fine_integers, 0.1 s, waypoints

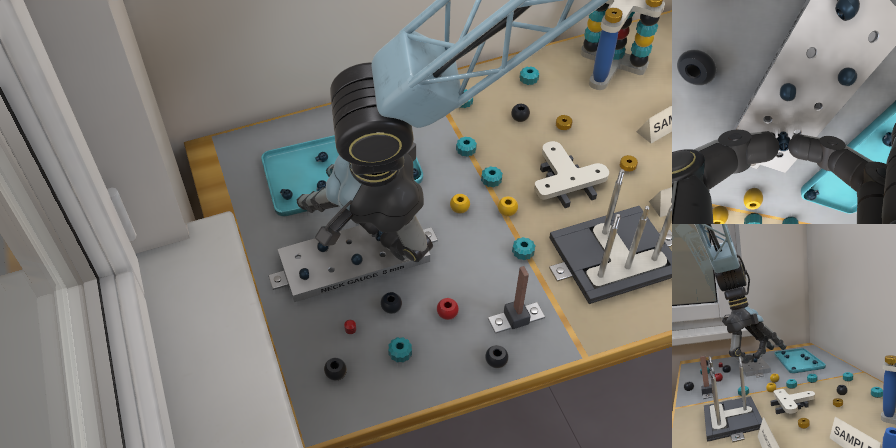R 633 336 815, 18 -4 -98, 81 57 12, 8, tips 0 -17 158, 30 112 168, 0 14 161, -30 113 166. Base. Camera -47 462 1715, 62 -6 -78, -19 -98 -8
63270,33598,81498,13751,26207,676,773,0,-1676,15809,3034,11166,16765,0,1427,16054,-3034,11327,16639,0,0,0

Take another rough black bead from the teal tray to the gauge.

63270,33598,80698,13762,26200,671,0,0,-1528,15727,3034,11706,16315,0,1082,15876,-3034,11320,16645,37,0,0
